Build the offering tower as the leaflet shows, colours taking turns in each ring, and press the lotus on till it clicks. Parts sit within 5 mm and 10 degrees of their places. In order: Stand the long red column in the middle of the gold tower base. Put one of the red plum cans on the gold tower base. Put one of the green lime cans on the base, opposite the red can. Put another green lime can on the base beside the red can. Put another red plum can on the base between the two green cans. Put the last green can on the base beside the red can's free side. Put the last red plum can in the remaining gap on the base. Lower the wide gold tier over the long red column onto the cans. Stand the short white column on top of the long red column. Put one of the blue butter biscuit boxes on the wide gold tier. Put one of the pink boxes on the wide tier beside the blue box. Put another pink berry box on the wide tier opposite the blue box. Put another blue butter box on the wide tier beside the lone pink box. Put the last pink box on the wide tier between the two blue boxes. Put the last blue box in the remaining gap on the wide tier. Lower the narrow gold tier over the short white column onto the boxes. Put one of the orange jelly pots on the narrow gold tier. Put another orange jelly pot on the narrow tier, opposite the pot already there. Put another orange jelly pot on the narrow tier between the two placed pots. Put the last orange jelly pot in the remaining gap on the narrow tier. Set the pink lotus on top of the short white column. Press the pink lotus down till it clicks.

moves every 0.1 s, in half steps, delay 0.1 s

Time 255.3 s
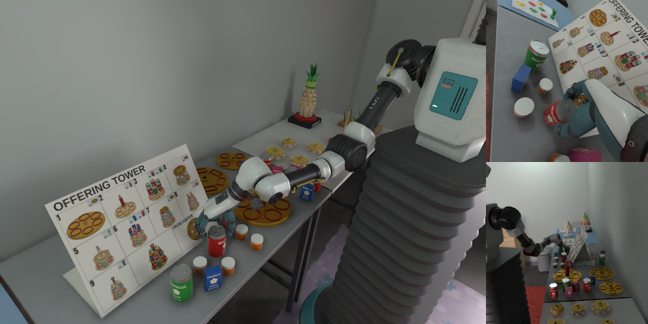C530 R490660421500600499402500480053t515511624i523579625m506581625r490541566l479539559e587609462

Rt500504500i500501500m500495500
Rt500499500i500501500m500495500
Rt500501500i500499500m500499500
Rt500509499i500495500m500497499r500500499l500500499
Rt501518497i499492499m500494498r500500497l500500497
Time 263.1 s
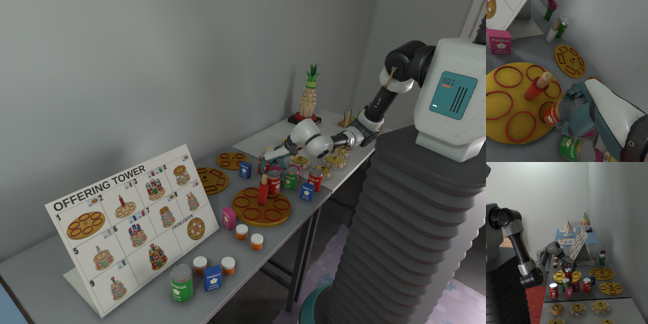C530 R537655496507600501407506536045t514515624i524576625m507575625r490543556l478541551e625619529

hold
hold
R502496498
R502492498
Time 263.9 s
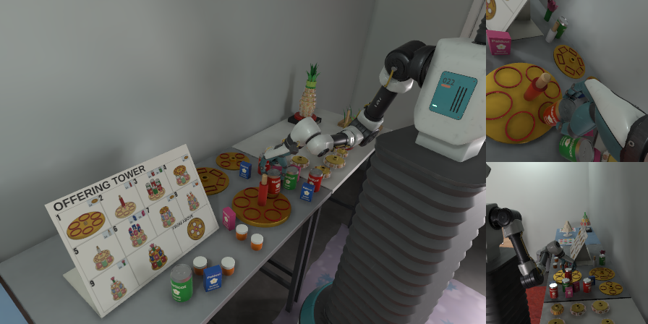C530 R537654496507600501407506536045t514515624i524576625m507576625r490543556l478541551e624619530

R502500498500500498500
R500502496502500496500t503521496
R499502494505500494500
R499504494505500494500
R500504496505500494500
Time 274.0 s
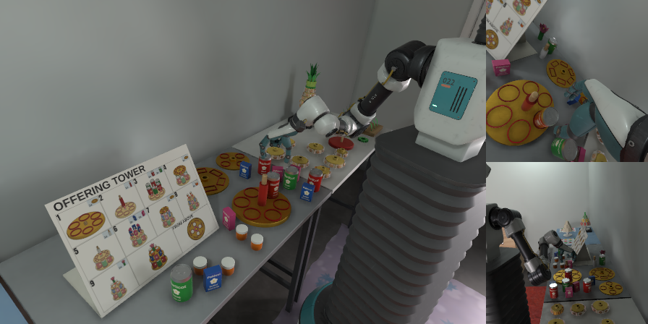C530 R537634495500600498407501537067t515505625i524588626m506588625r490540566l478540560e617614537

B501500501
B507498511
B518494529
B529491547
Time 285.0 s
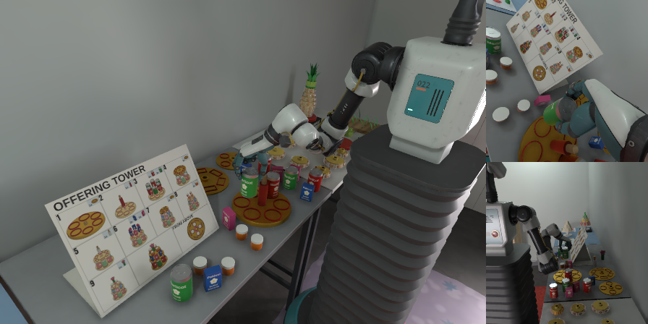C530 R514634460500600499400500508045t515515624i524576625m506575625r490543556l478542551e588621509

R526602519502502500500
R515578509
R508548501
R504522498
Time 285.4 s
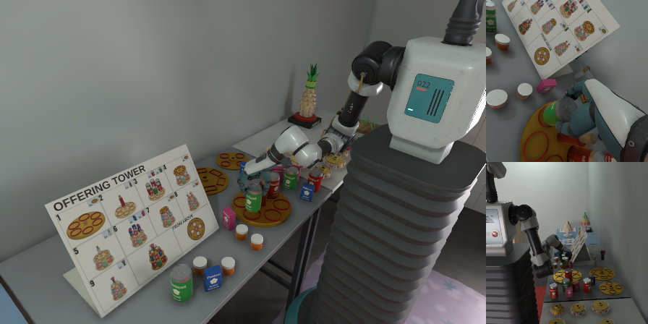C530 R518652464501600500400501510045t515515624i524576625m506575625r490543556l478542551e602620516

hold
hold
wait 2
R507500495500500502500
hold
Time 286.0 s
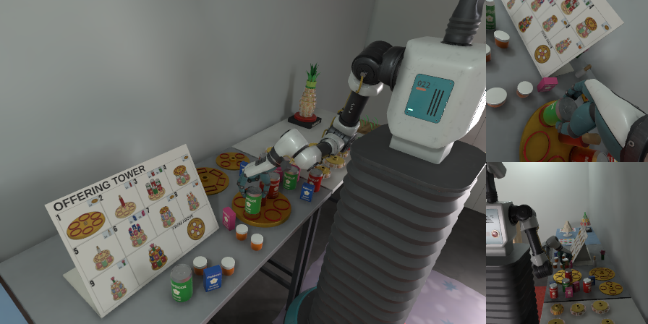C530 R518653464501600500400501510045t515515624i524576625m506575625r490543556l478542551e603620516

hold
R504500496
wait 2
R504502496498500500500
R504504498496500500500
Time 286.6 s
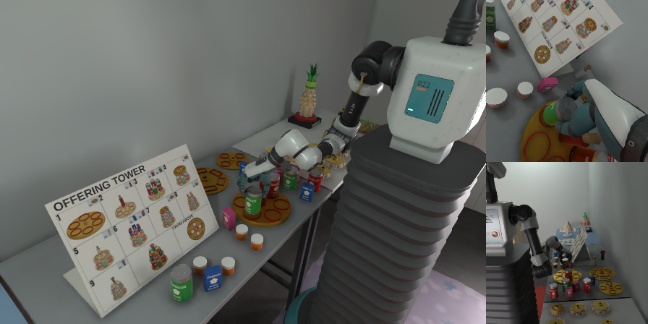C530 R518653464500600500400500510045t515515624i524576625m506575625r490543556l478542551e603620515

R504508498
R506510499
R506512497
R504512496
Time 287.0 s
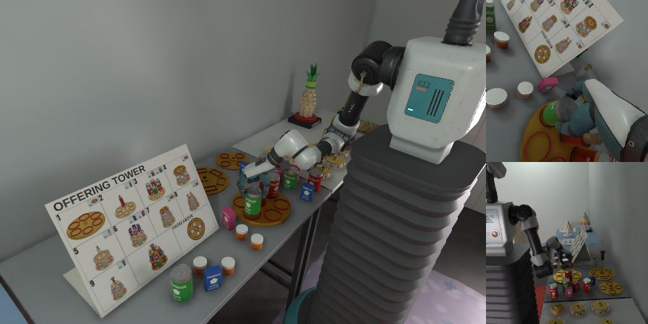C530 R518654464500600499400501510045t515515624i524576625m506575625r490543556l478542551e603619517

R504512496
R504510496
R506510499
R504510498
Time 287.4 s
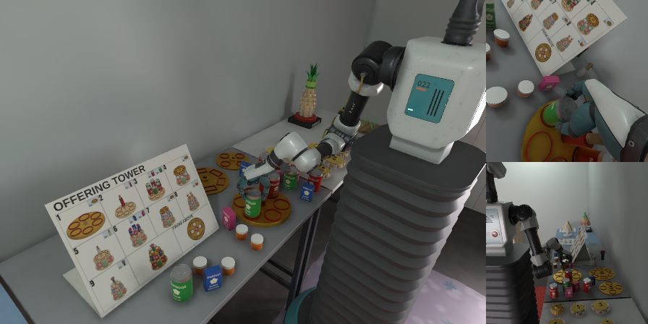C530 R518656464500600498401501510045t515515624i524576625m506575625r490543556l478542551e604620517

R504510498
R504506496
hold
Rt502521496
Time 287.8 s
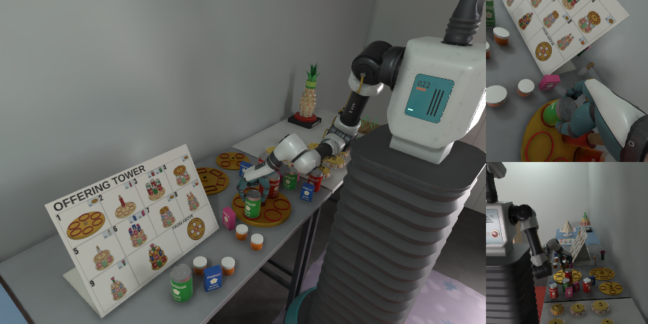C530 R518657464500600498400500510045t515515624i524576625m506575625r490543556l478542551e604620517

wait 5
R504504496
hold
hold
hold
R504500498
hold
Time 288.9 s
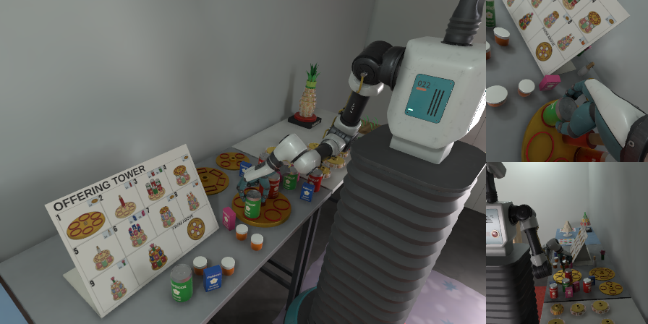C530 R518657464500600498400501510045t515515624i524576625m506575625r490543556l478542551e604620516

hold
hold
Rt502519497i498490499m500491498
Rt501509499i499495499m500496499
Rt500499500i500501500m500501500
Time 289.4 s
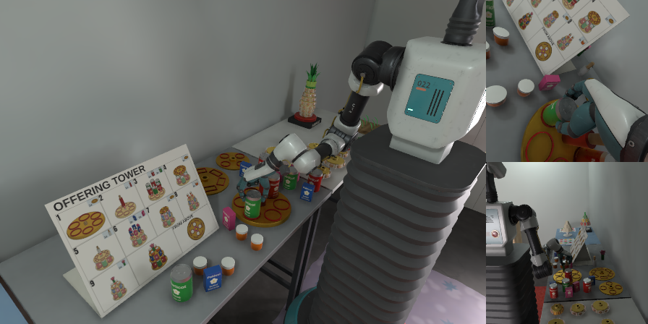C530 R518657464500600498401501510045t516515624i524576625m506575625r490543556l478542551e604620517

Rt500497500i500502500m500502500
Rt500496500i500504500m500504500
Rt500490500i500511500m500512500r500498502l500499501
Rt500493500i500509500m500510500r500499504l500498505
Rr500497505l500499504
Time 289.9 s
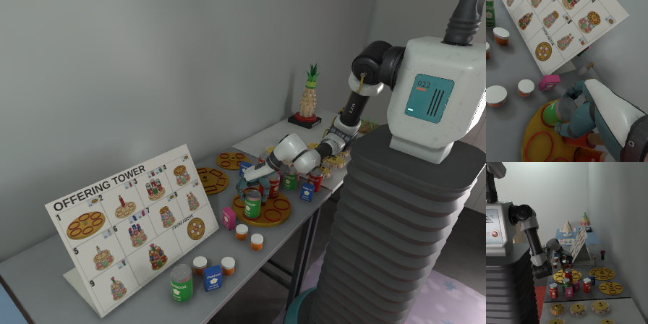C530 R518657464500600498401500510063t515507624i524585626m506585625r490542557l478541552e604620517

Rr500499506l501498503
R505490494t500501500l501499504
R503474490r500501503
R492452475498494502500r500500502l500501503
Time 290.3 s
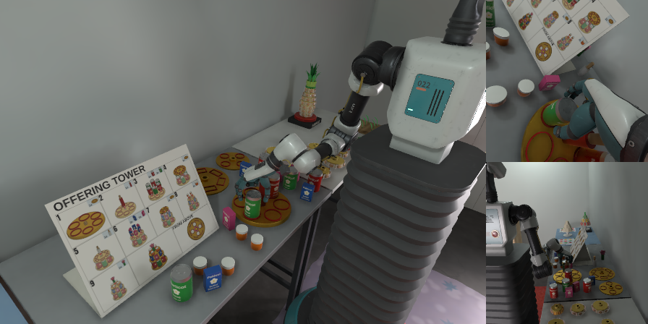C530 R518656464500600498401500510067t515506624i524588625m506588625r490540564l479539557e603620516

R482438456500488500500r500500502l500500502
R466438431500480500500
R455450407500474500500
R444470394500470500500
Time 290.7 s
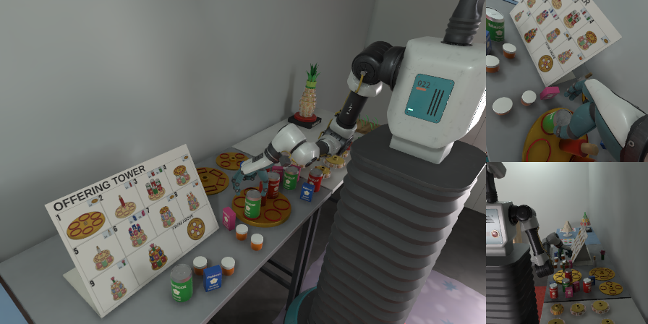C530 R513645455500600498400500502067t515506624i524588625m506588625r490540566l479539560e594624505

R440484388502468502500
R440496388502466502500
R442504390500466502500
R440510390500468500500
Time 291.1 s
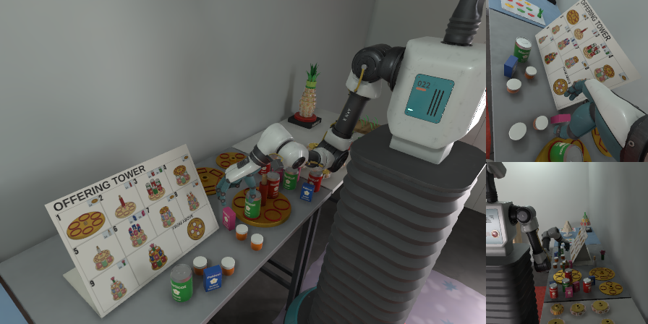C530 R501642435501600499402500481066t515506624i524588625m506588625r490540566l479539560e585626482

R440514390500468502500
R440516388500468502500
R440516390498468502500
R440516392498468502500
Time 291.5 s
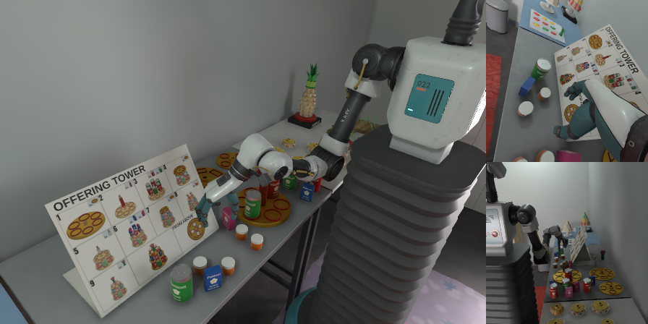C530 R489644414501600500408501461066t515506624i524588625m506588625r490540566l479539560e575621464

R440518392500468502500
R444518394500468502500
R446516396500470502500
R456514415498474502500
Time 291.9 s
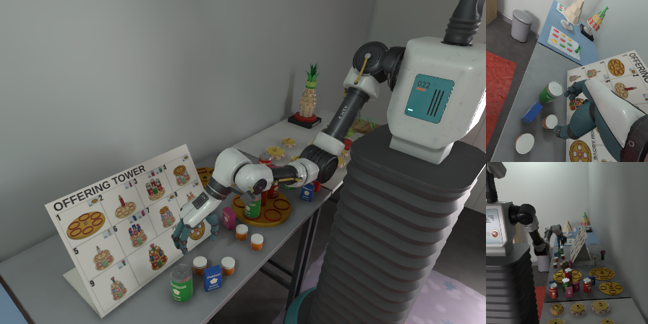C530 R478647396501600500417501445066t515506624i524588625m506588625r490540566l479539560e566614453

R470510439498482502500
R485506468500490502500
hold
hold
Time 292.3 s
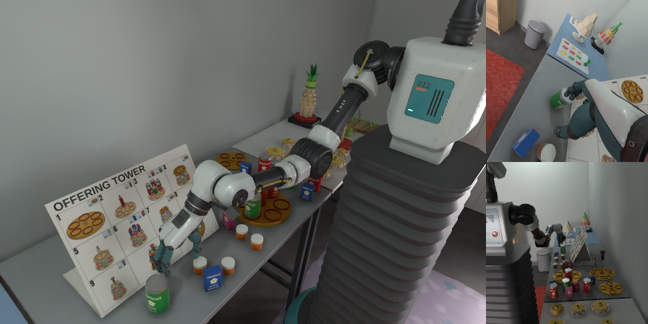C530 R471649383500600500425500434066t515506624i524588625m506588625r490540566l479539560e558603443

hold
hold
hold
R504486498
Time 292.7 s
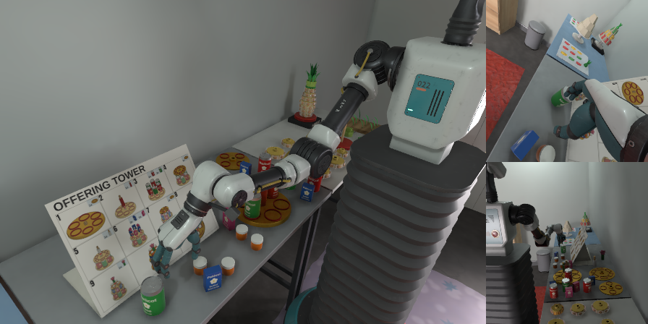C530 R471649383500600500425500434066t515506624i524588625m506588625r490540566l479539560e558604443

R504470496
R504458496
R506462499
R506474501
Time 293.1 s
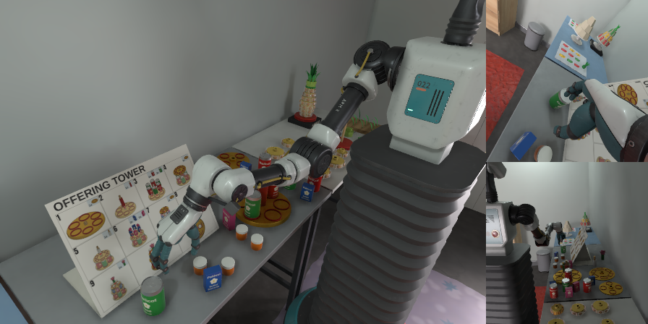C530 R471643383500600500425500434066t515506624i524588625m506588625r490540566l479539560e558603442

hold
hold
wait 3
R506498501
R506498503
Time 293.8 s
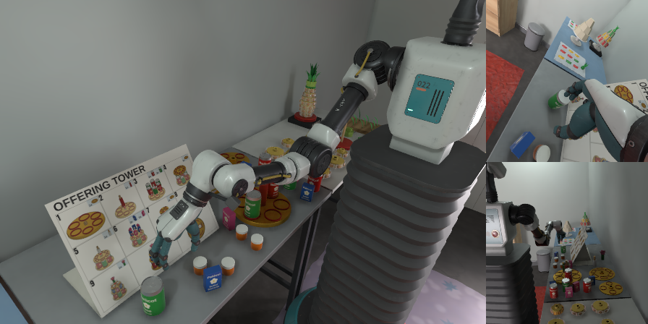C530 R471641383500600500425500434066t515506624i524588625m506588625r490540566l479539560e558603442

hold
hold
hold
B501500501
B505499511
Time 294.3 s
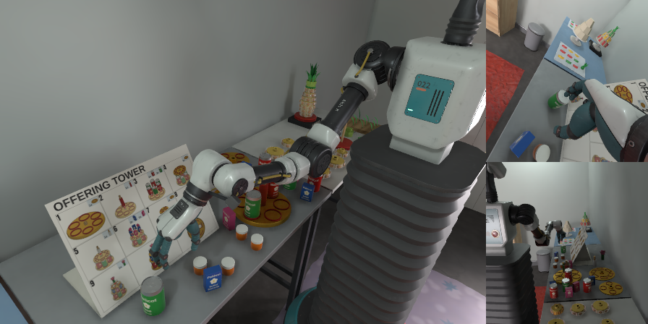C530 R471641383500600500425500434066t515506624i524588625m506588625r490540566l479539560e558603442

B513497529
B522496547
B527496556
B527496554
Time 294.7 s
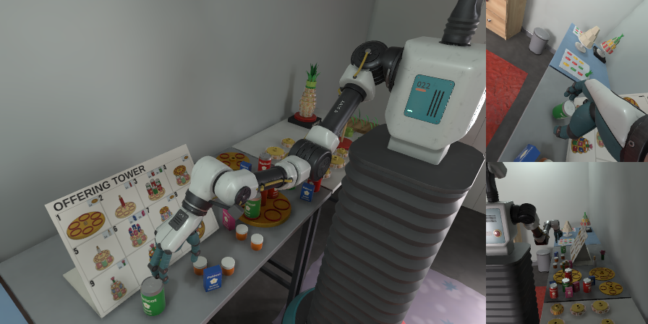C530 R473641365500600499431500427066t515506624i524588625m506588625r490540566l479539560e552602429

B522497545
B512499528
hold
hold
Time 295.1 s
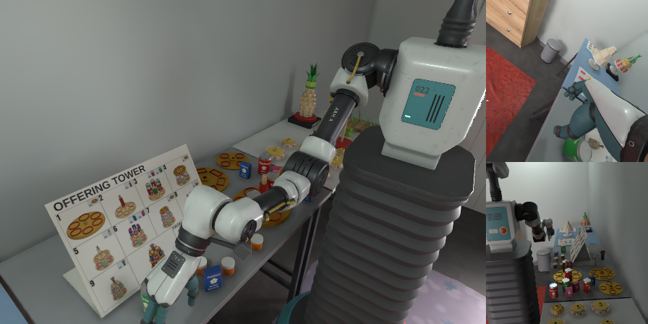C530 R476641343500600500439500421066t515506624i524588625m506588625r490540566l479539560e549602419

hold
hold
hold
hold
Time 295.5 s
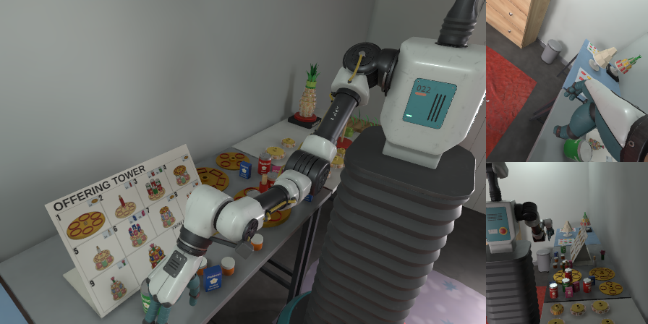C530 R477641344500600500439500420066t515506624i524588625m506588625r490540566l479539560e549602419

hold
hold
R502500504
R495500514500498500500
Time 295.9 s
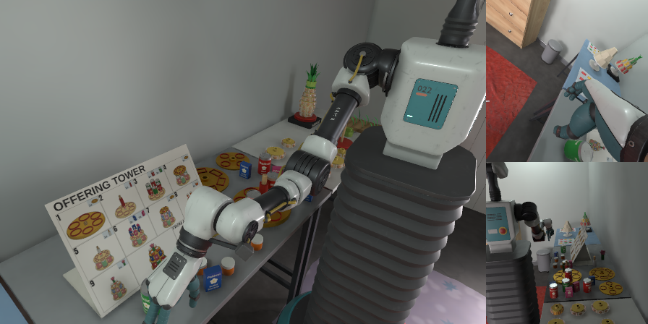C530 R477641343500600500440500420066t515506624i524588625m506588625r490540566l479539560e549602419

R483502531500496500500
R462506559500492500500
R446508581500488500500
R434510598500486500500
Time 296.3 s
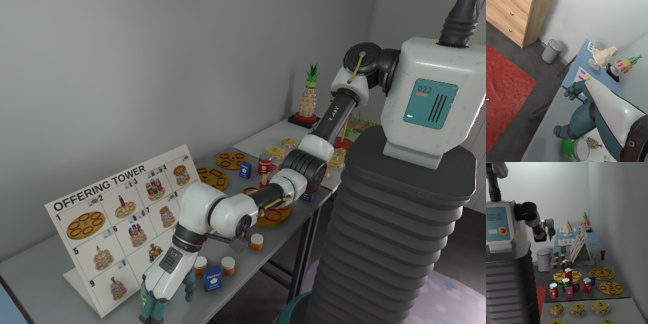C530 R473642348500600500441500419066t515506624i524588625m506588625r490540566l479539560e546603422

R434510600500486500500
R437514594500486500500
R448520579500488500500
R467528555
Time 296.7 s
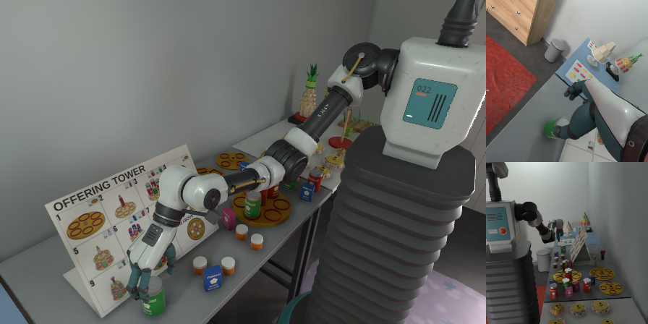C530 R459644368500600500450500413066t515506624i524588625m506588625r490540566l479539560e534603438

R485530531500496500500
R499522512
hold
hold
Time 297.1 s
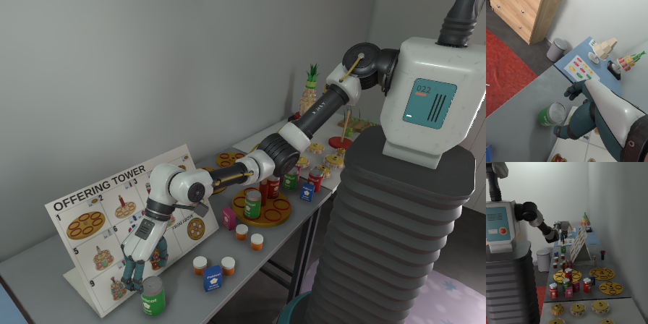C530 R455649374501600500452500412066t515506624i524588625m506588625r490540566l479539560e532602441

hold
R504526500
R504552498
R506564499
